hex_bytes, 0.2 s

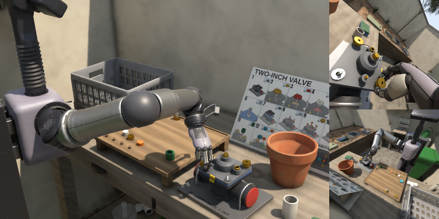R 94 647 999, -1 100 0, 22 0 -98, 20, tips 11 23 104, 20 55 105, 5 56 105, -8 34 51. Base. Camera 768, -2 42 91, 100 4 0

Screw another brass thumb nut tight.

7FB8018007FB80B382B3E7FD7F18018028268067FF813803800800800800800800
